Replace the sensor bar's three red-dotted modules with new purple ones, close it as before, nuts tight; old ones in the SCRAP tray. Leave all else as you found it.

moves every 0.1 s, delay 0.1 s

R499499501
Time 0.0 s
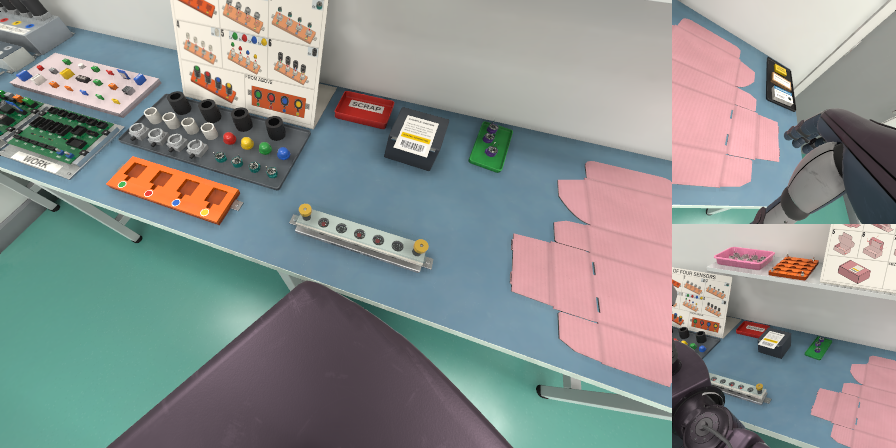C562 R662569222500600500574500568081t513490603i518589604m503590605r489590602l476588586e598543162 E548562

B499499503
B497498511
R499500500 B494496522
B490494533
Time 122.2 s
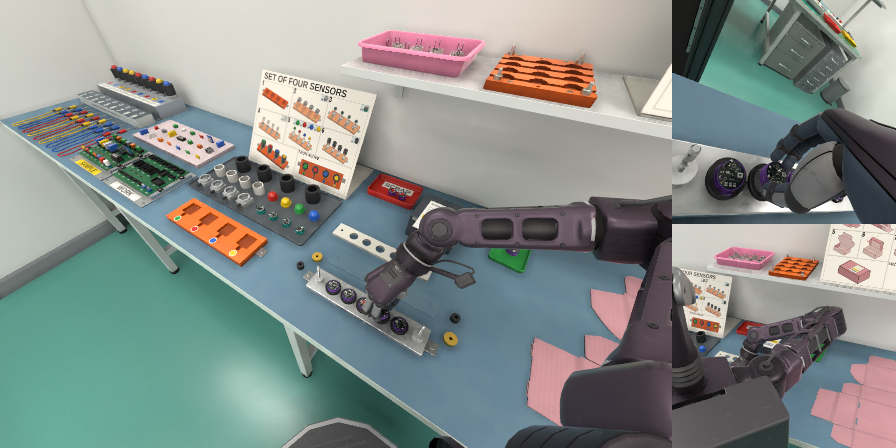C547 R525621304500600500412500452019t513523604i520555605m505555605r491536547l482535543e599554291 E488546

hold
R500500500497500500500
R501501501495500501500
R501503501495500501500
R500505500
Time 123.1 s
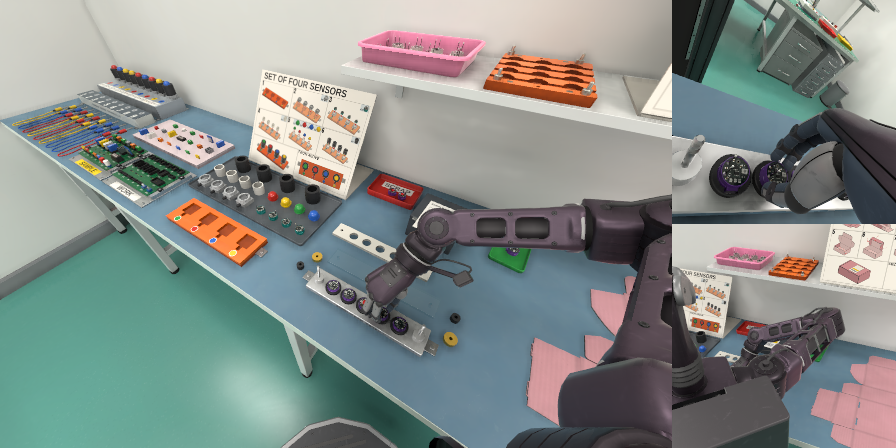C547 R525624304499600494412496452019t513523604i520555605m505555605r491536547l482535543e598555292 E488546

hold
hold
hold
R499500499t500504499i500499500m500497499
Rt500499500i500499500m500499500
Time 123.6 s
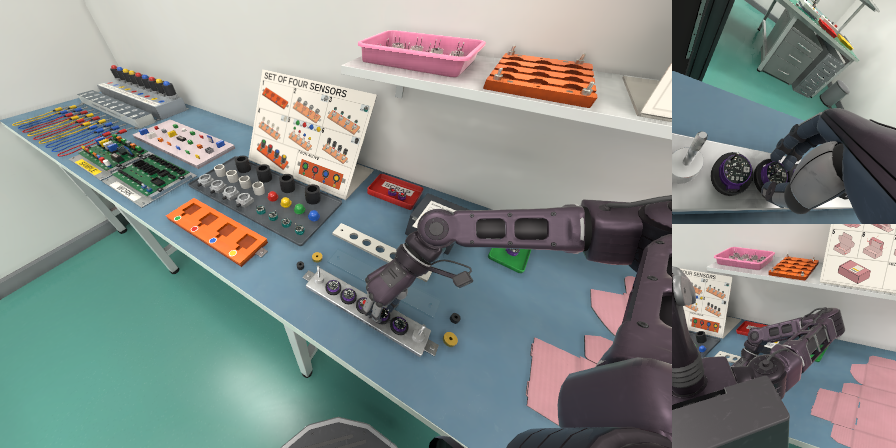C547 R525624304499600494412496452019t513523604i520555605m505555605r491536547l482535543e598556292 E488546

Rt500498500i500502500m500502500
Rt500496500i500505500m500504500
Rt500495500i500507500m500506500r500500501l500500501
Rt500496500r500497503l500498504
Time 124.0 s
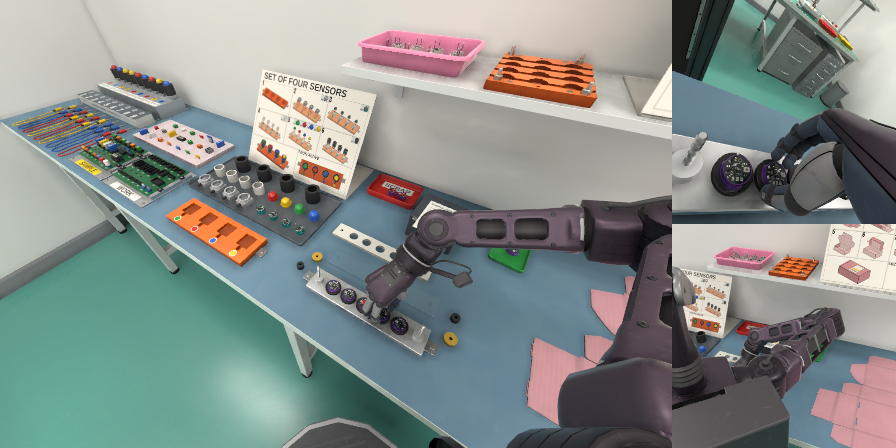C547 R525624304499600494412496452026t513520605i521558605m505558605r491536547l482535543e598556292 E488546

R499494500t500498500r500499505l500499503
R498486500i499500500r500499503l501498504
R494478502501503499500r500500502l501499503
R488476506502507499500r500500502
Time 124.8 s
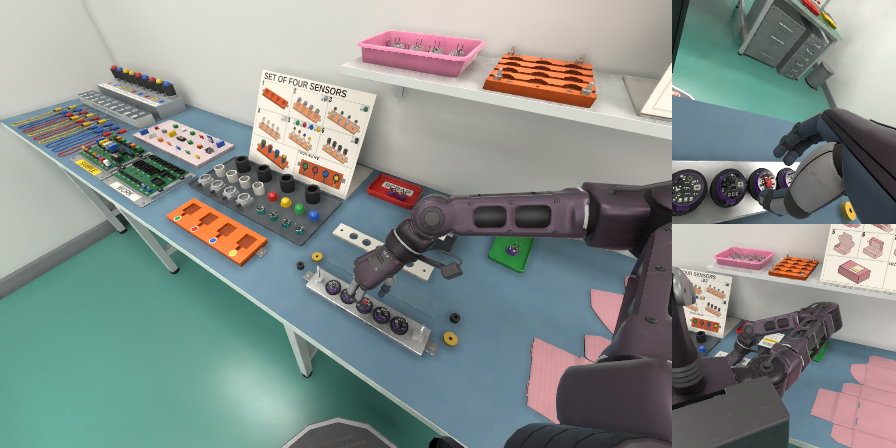C547 R518617308500600499406499466032t513517605i520561605m505562605r491534554l482533550e597551294 E488546

R497521500501502500500r500500501
R499516500
R500509500
hold
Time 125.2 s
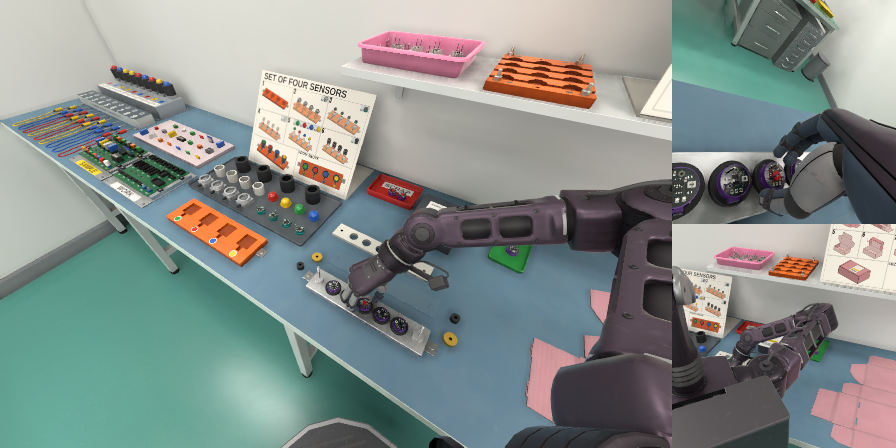C547 R517625309500600500405500470032t513517605i520561605m505562605r492534555l482533550e594554296 E488546

hold
hold
R499500499t500505500i500495500m500495500
hold
Rt500505500i500494500m500495500
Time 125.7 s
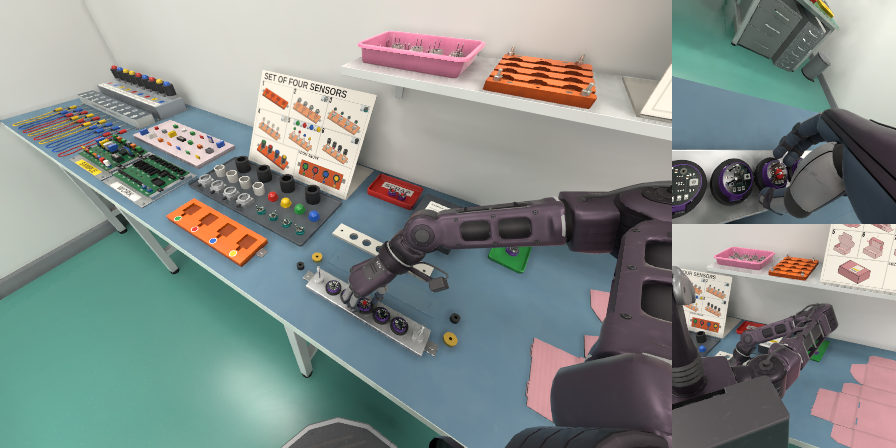C547 R517625309500600500405500469027t513519605i520559606m505560605r492534555l482533550e594554297 E488546

Rt500505500i500494500m500499500
Rt500505500i500494500
Rt500501499i500498499m500498499
Rt501506498i499496498m500495498r500500499l501500499
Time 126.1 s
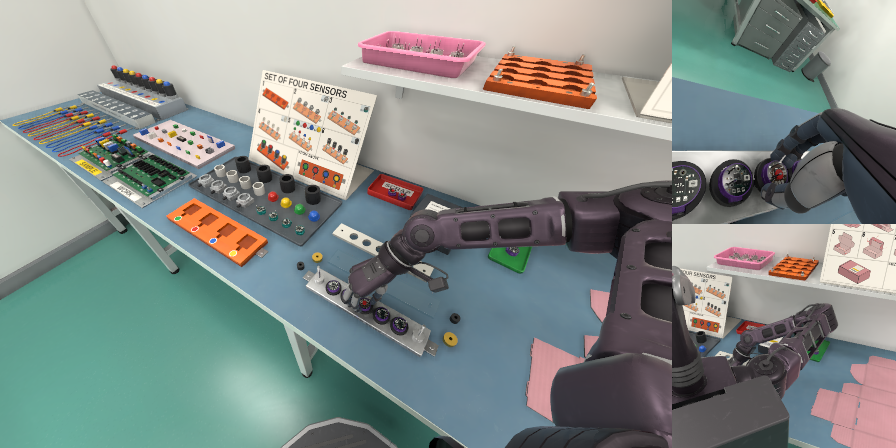C547 R517625309500600500405500469022t512522605i520555606m505558606r492534555l482533550e594554297 E488546

Rt501509497i499495498m500494498r500500497l501500498
R500496500
R500489500l501500498
R500480504500502500500i499494499r500500498l501500498
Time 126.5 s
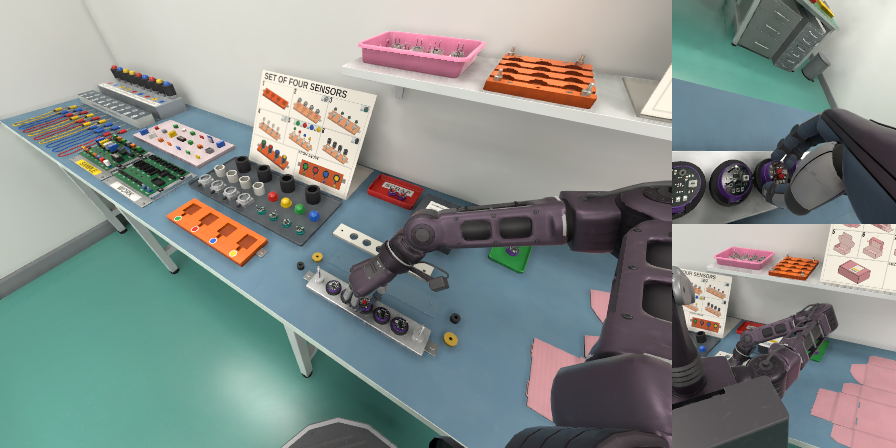C547 R517624309500600500405500469020t513523604i520555605m505556605r492534553l482533548e594554296 E488546

R501471511501505500500r500500498
R504467525502511500500r500500498l500500498
R508470539503517500500e504487494
R510476549504521501500m500497499r500500498l500500498e502488496
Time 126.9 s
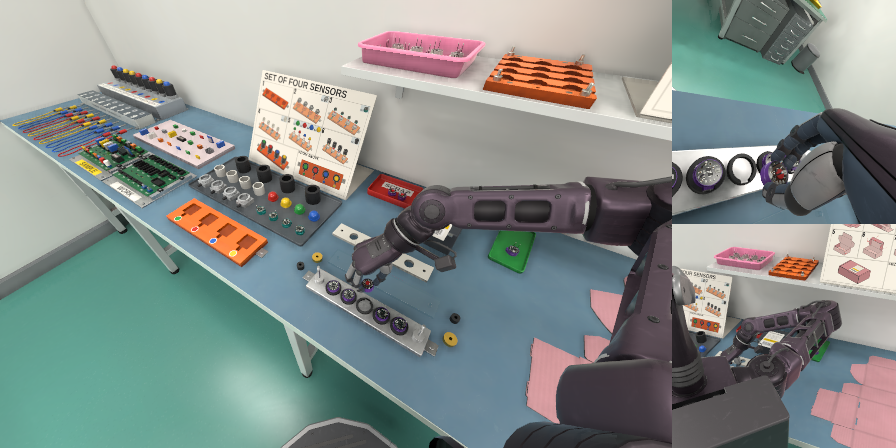C547 R518613316500600502402500480020t512523604i520555606m505556605r492534551l483533546e596550294 E488546

R511481555505523501500
R511487556505523501500
R512490557505524501500r500501499l500501499
R512493557505524502500e491495508
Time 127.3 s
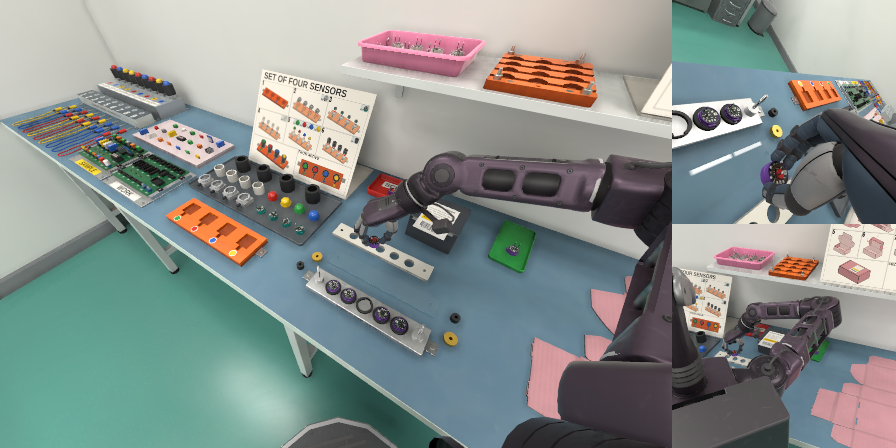C547 R523606338500600508401499511020t512523604i520555606m506556605r492533549l482533545e596546294 E488546

R512496558505525503500
R512498558505525503500
R512501557505524503500r500501499l500501499
R512502558506524503500
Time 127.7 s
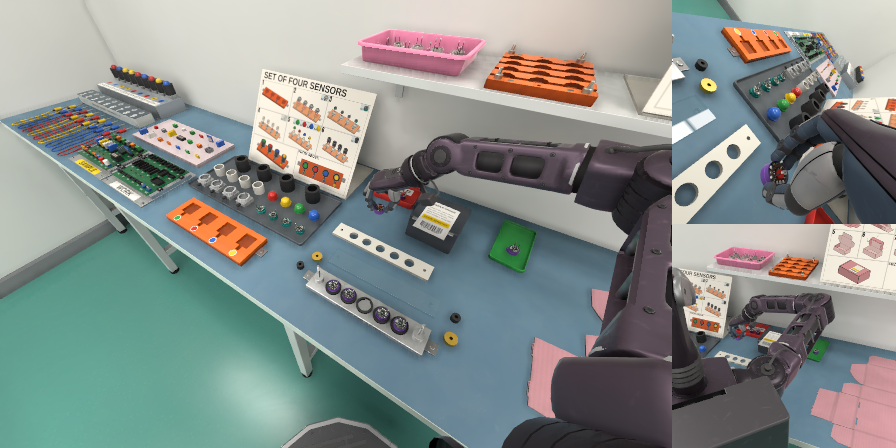C547 R528604362499599513410494543020t512523604i520555606m506556605r492534548l482534544e591545298 E488546

R512505558506525503500e477502518
R511507557506524504500e472504521
R511511557505524505500i499494498r499501499e468511522
R511516554505523505500e466519521
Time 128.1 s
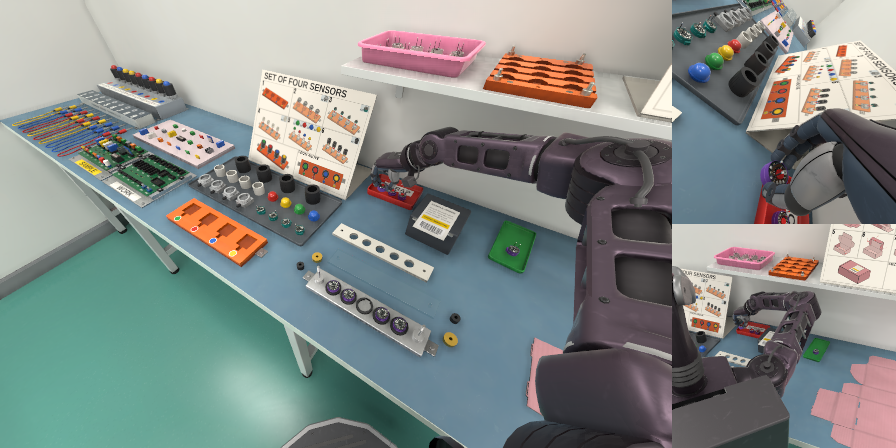C547 R532606385499598520430485570020t512523604i520555606m506556605r492535547l482535543e582547305 E488546

R511520550505521504500e463527521
R508523539504516503500e465529515
R504523525503510502500
R501518511502505501500
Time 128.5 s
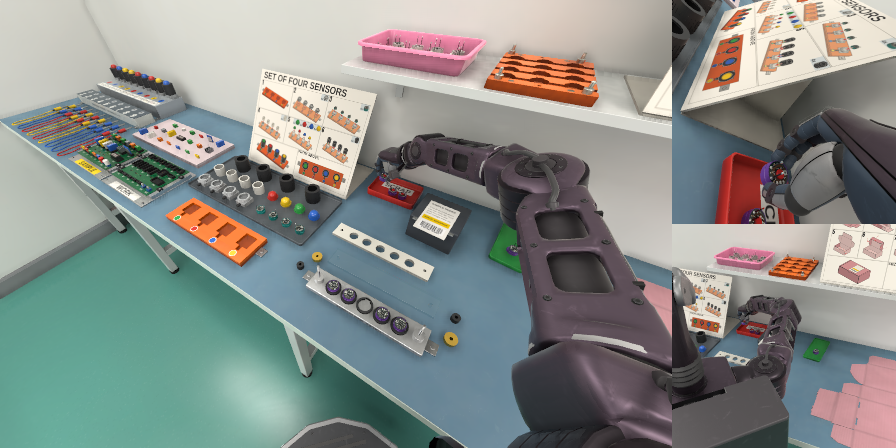C547 R536614404499597524451479584020t512523604i520554605m506556605r491536547l482535543e568556312 E488546

R500510503
R500503500501501499500
hold
hold
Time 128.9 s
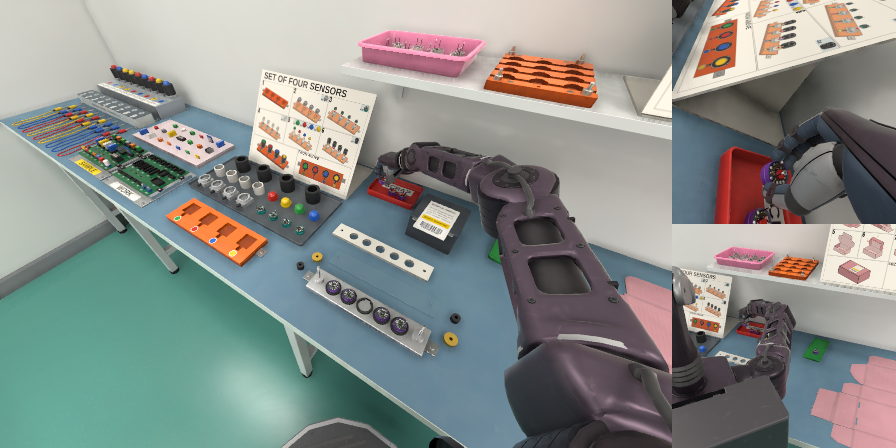C547 R537618406500597525454477586020t512523604i520554605m506556605r491536547l482535543e564561314 E488546

hold
R499508498
R500516498
R500519499
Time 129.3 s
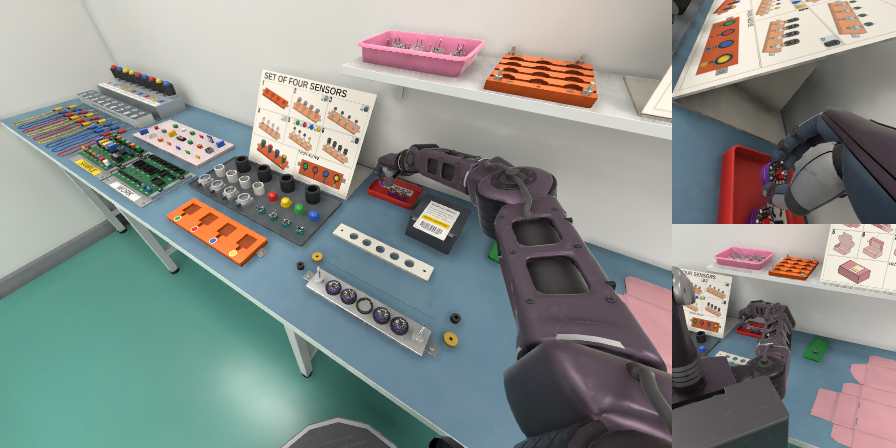C547 R537620406500597525454477586020t512523604i520554605m506556605r491536547l482535543e564562314 E488546

R500517499
R499510498
hold
hold
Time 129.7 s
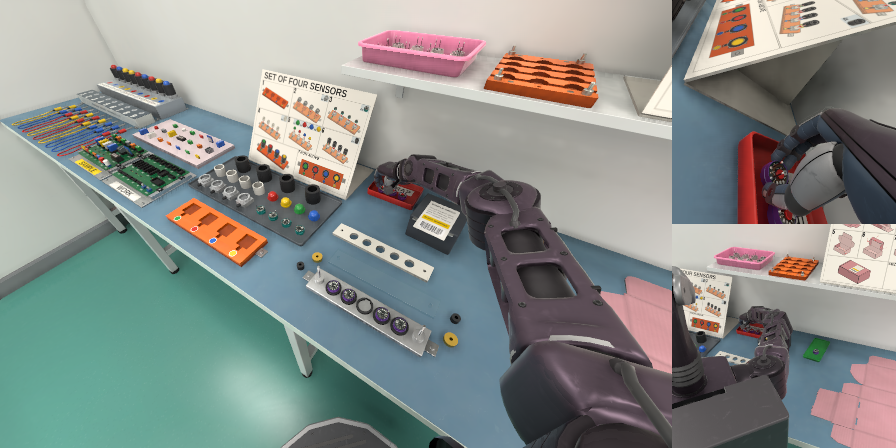C547 R537626406500597526454477586020t512523604i520554605m506556605r491536547l482535543e562567313 E488546

hold
R500499499
Rt502506499i500496499m500498500
Rt501502500i500499500m500499500
R499500499t500499500i500501500m500501500
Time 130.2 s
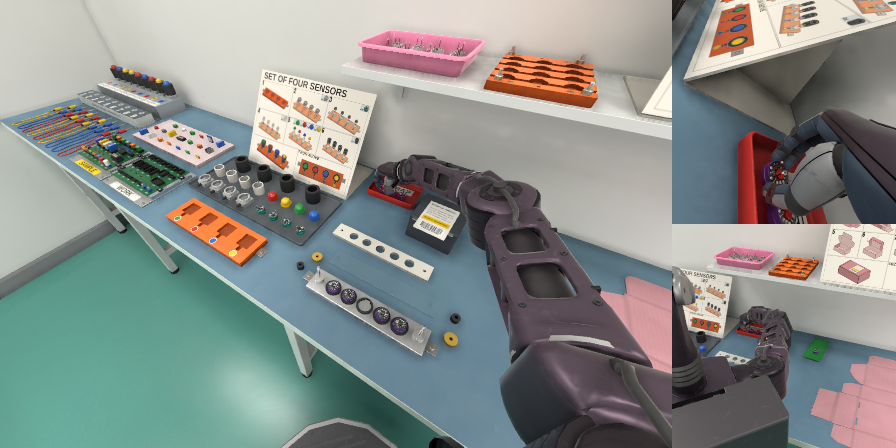C547 R537626406500597526454477586020t513523604i520554605m506556605r491536547l482535543e562567314 E488546

Rt499497500i500503500m500503500
Rt499496500i500504500m500505500
hold
R499497498t500498500i500504500r500499503l500500501
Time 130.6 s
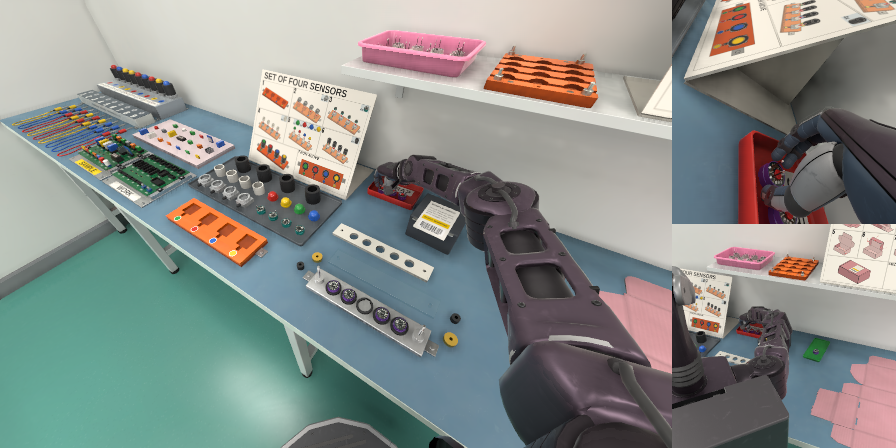C547 R537626406500597526454477586026t512520604i520557606m506559605r491536547l482535543e561568314 E488546

R499491498l501498503
R501483498r500499506l501498504
R511473498500499500500l500499502
R523465496499497500500t500499500l500500501
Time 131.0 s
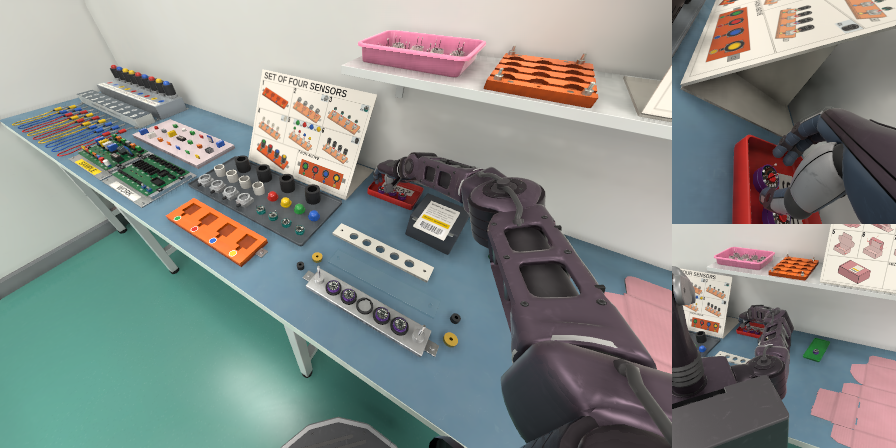C547 R537623406500597526454477586031t512518604i520561606m506561605r491535550l482533546e563565313 E488546

R537466492497496499500r500500502l500500501
R547471489496496499500
R553478486496495499500l500500501
R556482483496494499500r500500501l501500501
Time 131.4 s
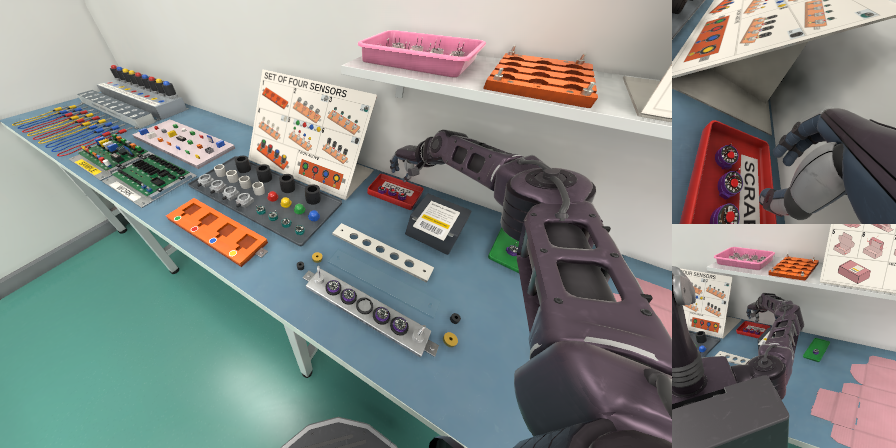C547 R550611404500597523450480584031t512517604i520561606m506561605r491534554l482533548e572560311 E488546

R555487478496494499500l501500501e522495490
R554490474495494499500l501500501
R552493470495494498500r500499501l500500502
R550496467495494498500
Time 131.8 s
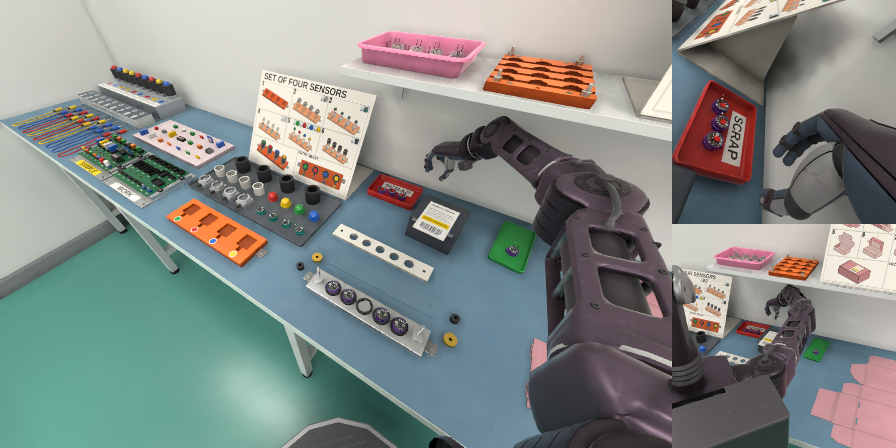C547 R573606396499599517443486581032t512517604i520561606m506561605r491534555l482533549e582559306 E488546

R547498463495494499500l500500501
R545500459495494499500
R542502456495494499500
R538505453495494499500
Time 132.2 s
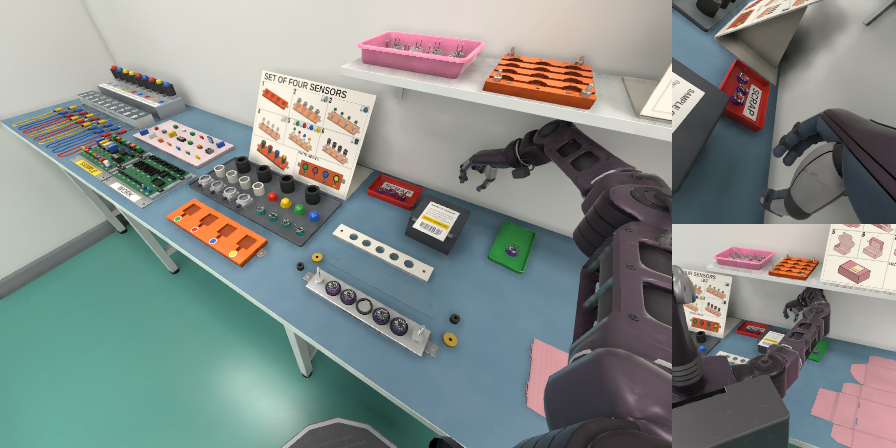C547 R593605382500599510436492576032t512517604i520561606m506561605r491534556l482533550e592558298 E488546

R534509451495494500500
R531513450495494500500
R527518451496494500500
R522522456496495500500
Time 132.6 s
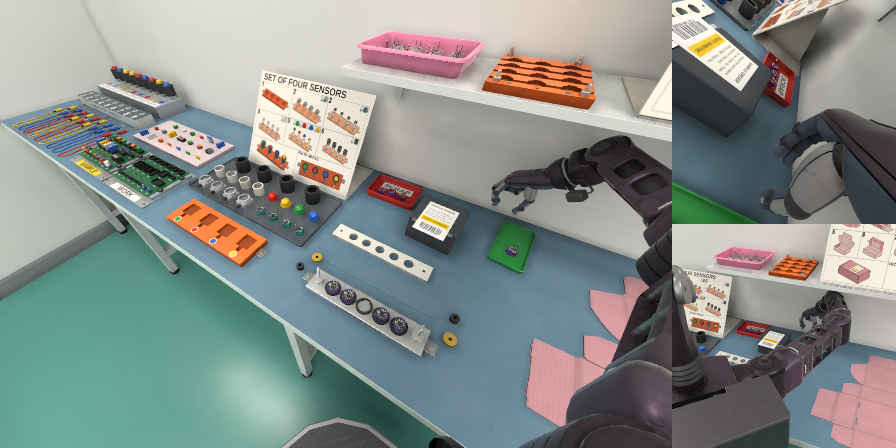C547 R608609364500600504429497571032t512517604i520561606m506561605r491534556l482533550e603559285 E488546

R514523468497497500500
R506521482
R501513493
hold
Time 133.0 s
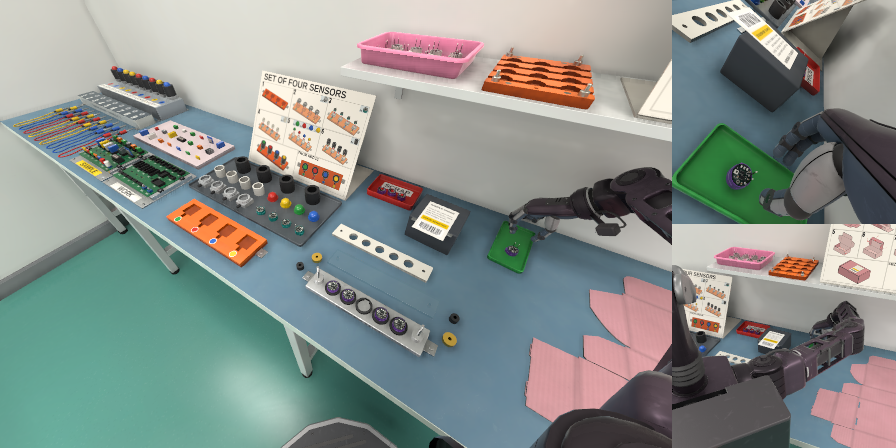C547 R615618350500600501426500567032t512517604i520561606m506561605r491534556l482533550e609561277 E488546

R499500499
hold
hold
R495504496
R491509493
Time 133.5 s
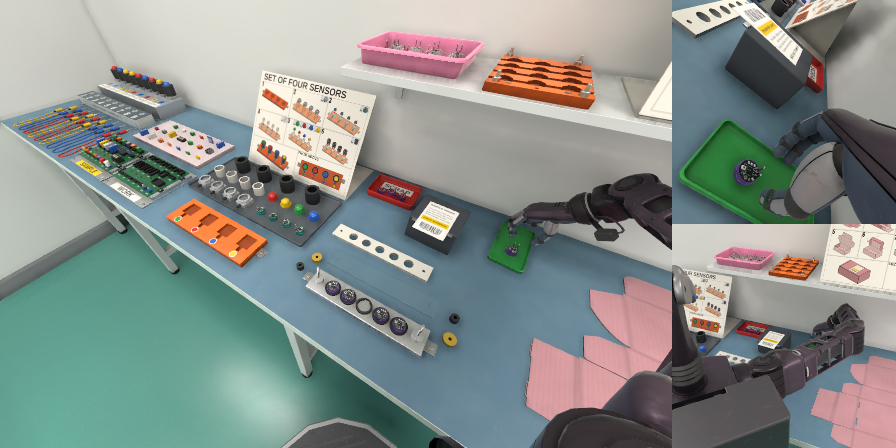C547 R615619350500600500426500568032t512517604i520561606m506561605r491534556l482533550e609561276 E488546

R491513492
R493514494
R496514496
R498512498
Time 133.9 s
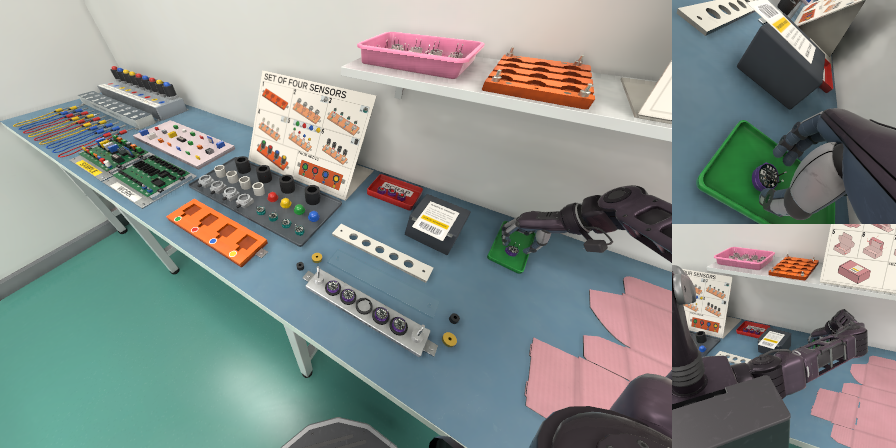C547 R612625347500600500426500568032t512517604i520561606m506561605r491534556l482533550e610562274 E488546

R499507500
hold
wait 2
R499499499t500505500i500494500m500495500
hold
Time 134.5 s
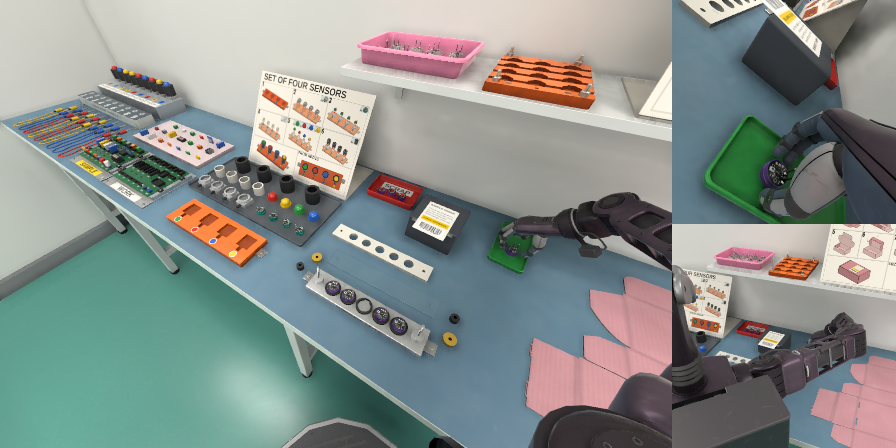C547 R612628347500600500426500568032t512517604i520561606m506561605r491534556l482533550e610563274 E488546

Ri500494500m500495500
Rt500504500i500496500m500495500
Rt500499500i500499499m500495500
Rm500497500
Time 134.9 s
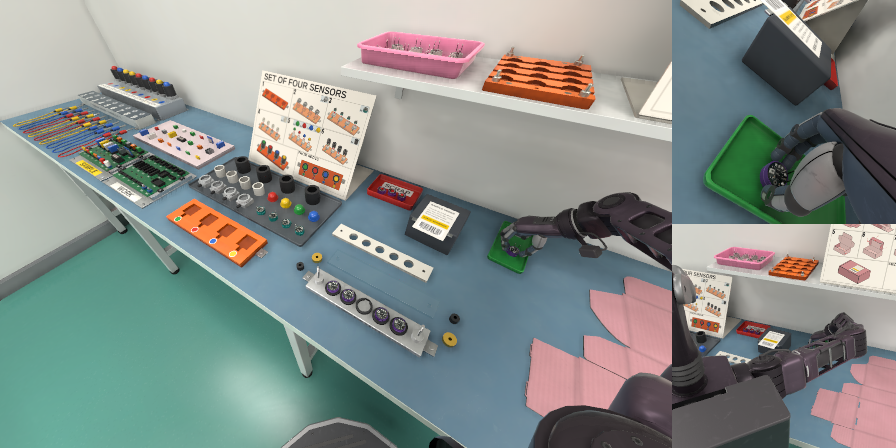C547 R612627347500600500426500568023t512521604i520556606m506556605r491534556l482533550e610563274 E488546

Rt501505499i499495499m500499499r500500499
Rt501511498i499494499m499498498r500500498l501500498
R499496500t501507499i499496500m500499499r500500497
R499489500t501507498
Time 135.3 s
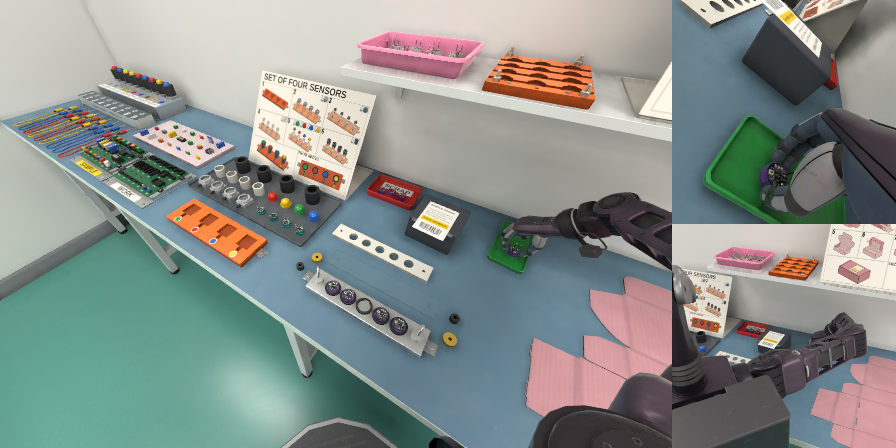C547 R612627347500600500426500568021t512521604i520554605m505554605r491534555l482533550e610563274 E488546

R495482496500501500500t501506499i500497499m500497499r500500498l500500498
R490478488500505500500i500496499r500500498l500500498
R481478477499512500500t500506499r500500498
R469482467499519500500r500500498l500501498
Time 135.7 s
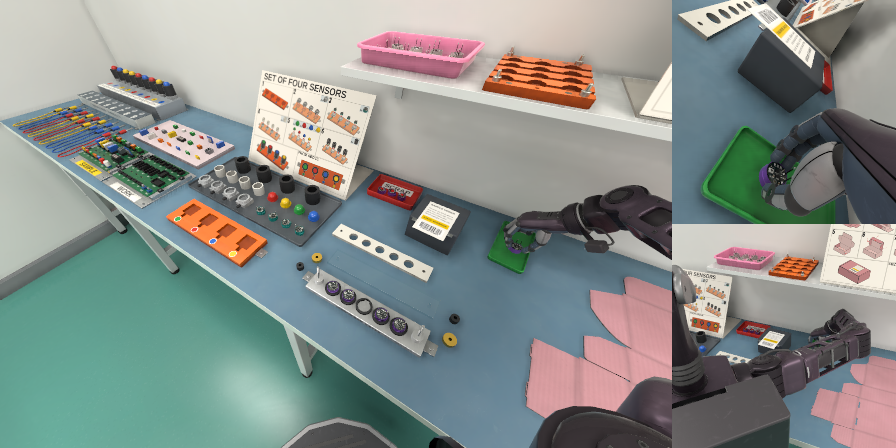C547 R610622345500600500428500569020t513522604i520554605m505554605r492533552l482533547e612560269 E488546

R459486463500523500500t500508498i499496499r500501498
R453489465500525500500m500496499l501501498
R451493469500525501500t501509498i499495499m500495499r500501498l500501498e503486470
R449495475500524501500
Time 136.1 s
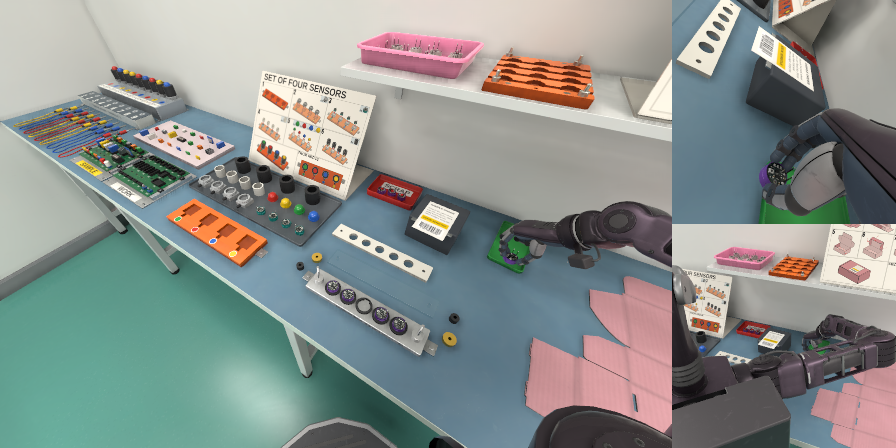C547 R597616332501600500451501587019t512522604i520554605m505554605r492534550l482534545e617552251 E488546

R448497480500523501500
R445499486499525501500
R441500491500527501500r500501499
R441501497501527500500
